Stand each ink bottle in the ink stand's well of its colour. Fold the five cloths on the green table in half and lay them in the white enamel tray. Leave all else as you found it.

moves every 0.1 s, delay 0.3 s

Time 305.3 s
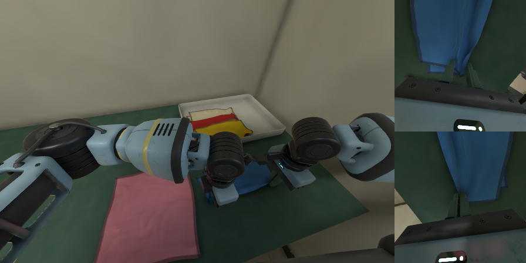C545 R562609297500600500473500596002e634547268 L514609288500600500527500404026e438553290 E495545

L499503497
hold
L499502498
L499502498499500500500
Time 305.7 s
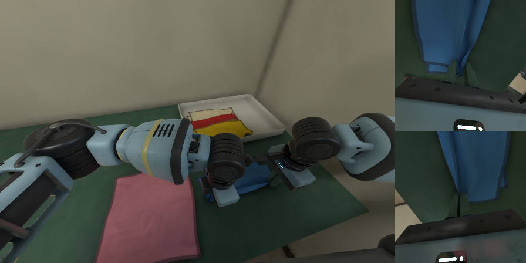C545 R562609297500600500473500596002e634547268 L515609287500600500527500404019e438553290 E495545

hold
hold
hold
L499502499500500500496
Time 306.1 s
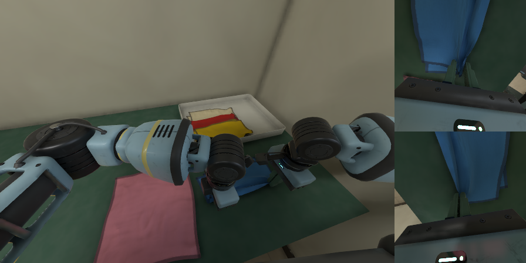C545 R562609297500600500473500596002e634547268 L514609287500600500527500404019e438553290 E495545

L499502498500500500493
L499502498
L499502499499500501496
L499502498
hold
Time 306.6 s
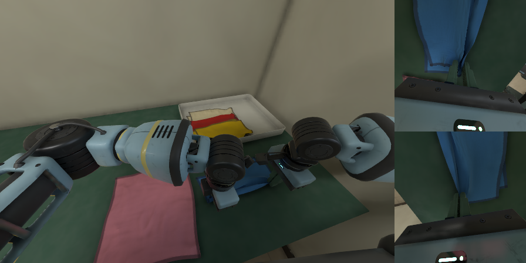C545 R562609297500600500473500596002e634547268 L514609286501600501527500404013e437554290 E495545

L499503499500500500500
L499502499500500500496
hold
L499502500500500501497
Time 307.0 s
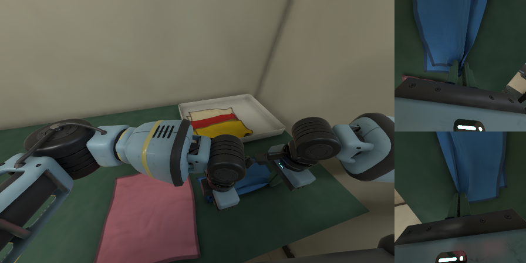C545 R562609297500600500473500596002e634547268 L514609286500600500527500404011e438554290 E495545

hold
hold
hold
hold
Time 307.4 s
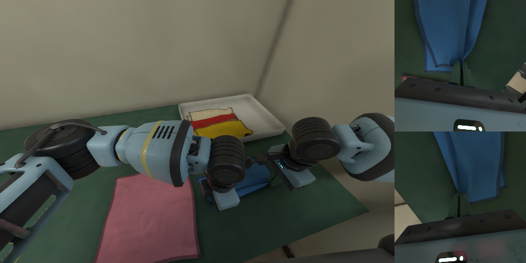C545 R562609297500600500473500596002e634547268 L515609285500600500527500404004e438554290 E495545

hold
R500499501 L499501501
R500497501 L499499501
R500495502 L498495502
R499493503 L499491502
R499491504 L499487502
R499489504 L499485503
R499488505 L499484504e498488501
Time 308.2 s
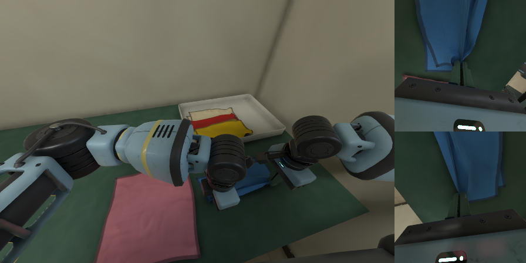C545 R562607298500600500473500596002e634547268 L514608286500600500527500404004e438553290 E495545

R499487505 L499483504
R499485506501500500500 L499482505501500500500
R498484507502500500500 L498482506
R498483508502500500500 L497480508502500501500
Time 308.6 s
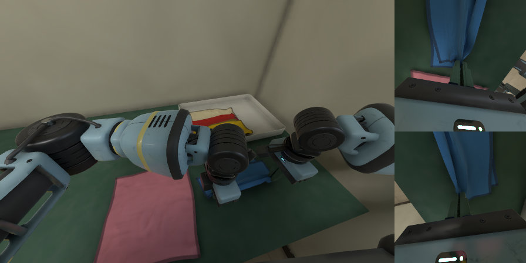C545 R561603300500600500473500596002e633545270 L514602287500600500527500404004e437549291 E495545

R498481509502500500500 L497479509502500501500
R498479510503500501500 L498479509503500501500
R498478510503500501500e497489503 L497479511503500501500
R498479511503500501500 L497479511503500501500
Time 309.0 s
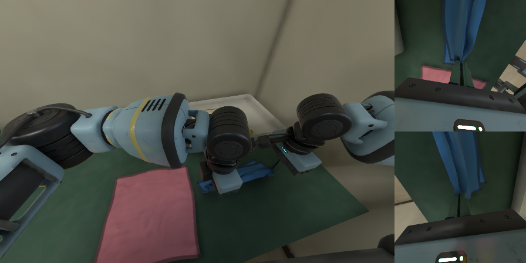C545 R560596303499600502473498596002e632543271 L513593290499600502527502404004e437544291 E495545

R497479512503500500500 L497479512503500501500e499483499
R497480515504500501500 L497480515504500501500
R497482518505500501500 L496482519505500501500
R497483523505500501500 L495483523505500502500
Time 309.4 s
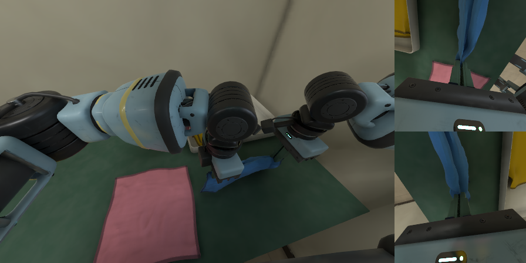C545 R559586307498600506473493596002e631538272 L512584294498600506527506404004e437538291 E495545

R496483527506500501500 L495484527506500502500
R496485530506501502500 L496485530506500502500
R496486532507500502500 L495486532507500502500
R495487534507500501500 L495488534507500502500
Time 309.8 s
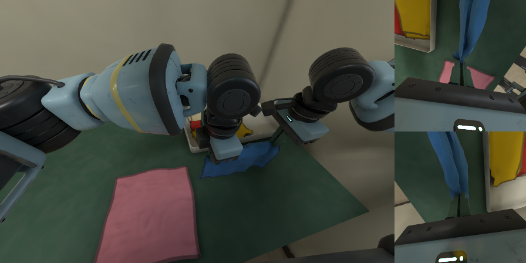C545 R558578315496599513473487595002e628536275 L510575302496599513526513404004e436532290 E495545

R495489534507500501500e490495509 L494490534507500502500
R495492535507500502500e491494507 L494492535507500502500
R495494536508500502500e490499510 L494495536508500502500
R494497537508501502500e490502510 L494499537508500502500
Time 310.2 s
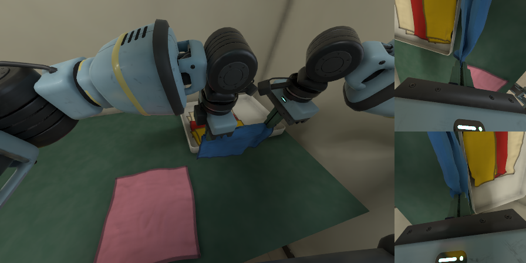C545 R555572329494597522474477594002e624534279 L508569316494597522526523406004e437528290 E495545

R494498538508501502500 L493499538507500502500
R494500538507500502500 L493500539507500502500
R494500538507500502500 L493501538508500502500e507498500
R494500538508500502500 L493501538508500502500
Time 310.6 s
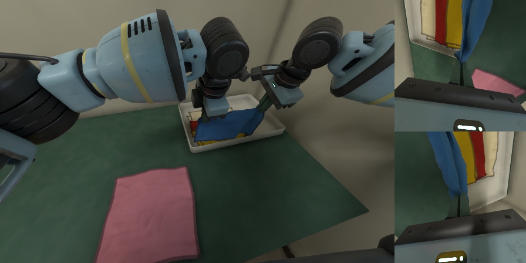C545 R552569345491594532475467591002e619533283 L506566332491594532525533409004e439526289 E495545

R494500538508500501500 L493501538508500502500
R494500538508501501500 L493502538508500502500
R494500536508501502500 L493502536508500502500
R495501533507500502500e486500508 L493501533507500502500
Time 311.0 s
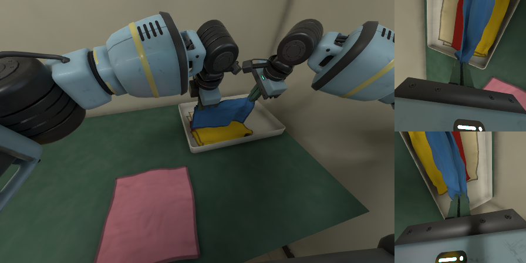C545 R549569362488590541476457587002e613535288 L502566349488590542524543413004e442526289 E495545

R495502530507500502500 L494502530507500502500
R495502526507501502500 L494503526507500502500
R496504523506501501500 L494505523506500502500
R496503521506500501500 L494503521506500502500
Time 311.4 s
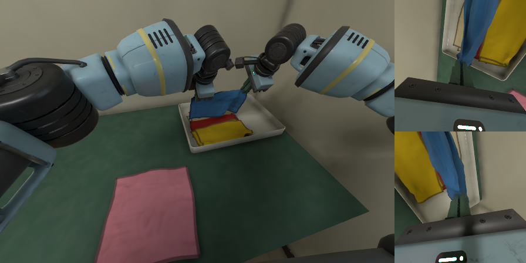C545 R546570377486585550477448582002e606536293 L500567364486585551523553418004e447528290 E495545

R496503519506500501500 L495504519506500501500
R497502516505500501500 L496504516505500501500
R497502512504501501500 L496503512504500501500
R498502508503501501500 L497502508
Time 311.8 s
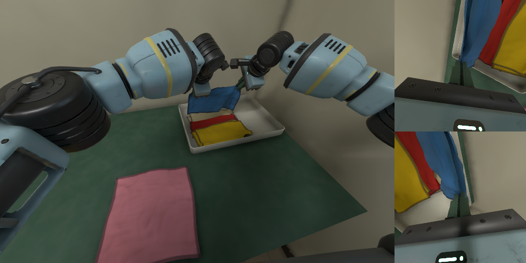C545 R544571388484580558478440577002e601539296 L497568375484580558521560423004e451531290 E495545

R500501505 L498501505502500501500
R501500503 L500501503
hold
L499501500500499500500
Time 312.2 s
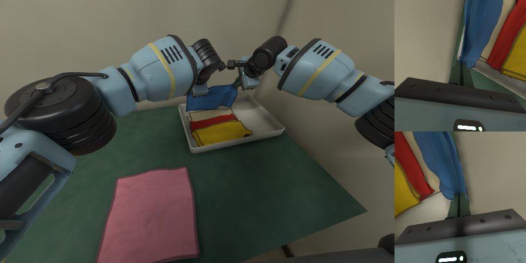C545 R542572393482576563480435573002e598540297 L495569380483576563520565427004e453533290 E495545

hold
hold
hold
hold
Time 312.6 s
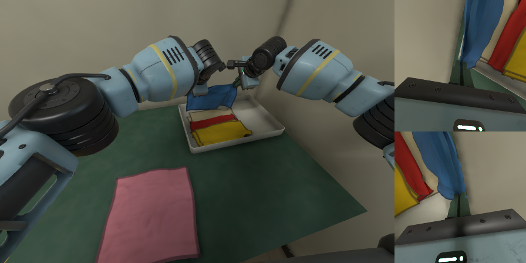C545 R542572394482576563480435573002e597540297 L495569381482575563520566427004e453533289 E495545

hold
hold
hold
R501502500 L500503499
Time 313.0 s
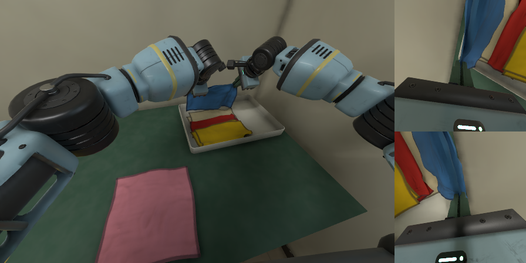C545 R542572394482576563480435573002e597540297 L495569381482575563520566427004e453533290 E495545

R501505499 L500505499
R501508498 L500508499
R501510498 L500511498499500500500
R502512497499500500500 L500513496
R502513495498500499500 L501513494498500500500
R502512493498500499500 L502512492497500499500
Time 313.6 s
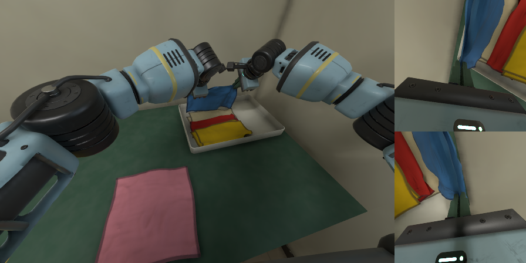C545 R542574394482576563480435573002e598541297 L495571381482575563520566427004e453534290 E495545

R503511492497500499500 L502510491497500499500
R503509490497500499500 L502509490497500499500
R503508489497500499500 L502508489497500499500
R504508489497500499500 L502507489497500500500
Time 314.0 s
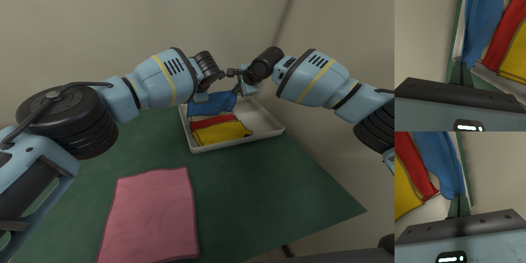C545 R543579392483577561479436574002e599544297 L496577379483577561521563425004e451536290 E495545

R504508488496500499500 L503507489497500500500
R504508488496501499500 L503508489496499499500
R504508489497501499500 L502508488496499499500
R503509489497500498500 L502508488497500499500
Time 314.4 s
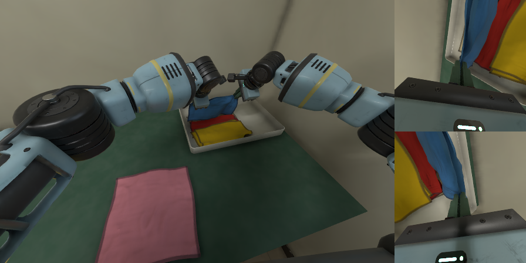C545 R544583387483580558478440577002e602545295 L497581374484580558521560423004e449538290 E495545

R503509489496500498500 L503508489497500499500
R504508490496500499500 L503509490496500499500
R504508490497500499500 L503509490497500500500
R503509490497500499500 L502509489498500500500e497501501
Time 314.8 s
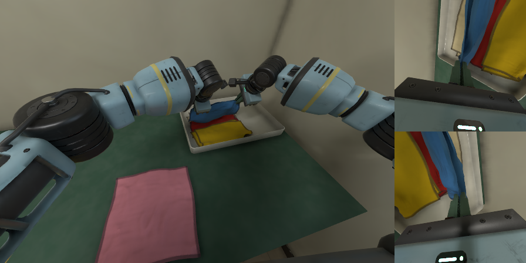C545 R545587382485583553478444580002e604546294 L498584369485583553522555420004e447539291 E495545

R503510490e506500497 L502509489498500500500e497500500
R503509490498500499500 L502508490498500499500
R503509490 L502509491498500499500
R503510490498500500500 L502510490498500500500
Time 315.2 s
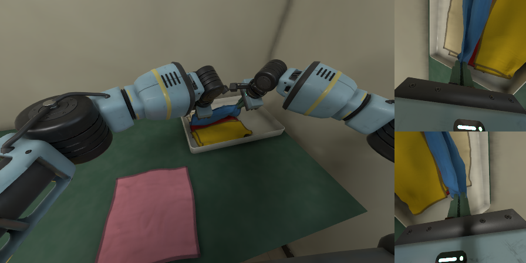C545 R547590378486586549477449583002e606547293 L500588364486586550523552417004e446540291 E495545

R503509490498500500500 L502509490498500500500
R503508490498501499500 L503508490498500500500
R503509490498500499500 L502509490497499500500
R503509490497500499500 L503509489497499499500
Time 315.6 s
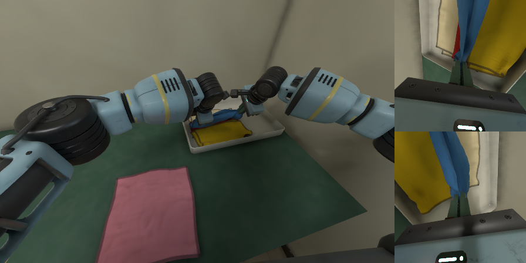C545 R548595373486587547476451584002e609548291 L501592360487587547523549416004e445542291 E495545

R504509489497500499500 L503508489497500499500
R504508489497500499500 L502507489
R503508490 L502507489498500500500
R502507490498500499500 L502507490497500500500
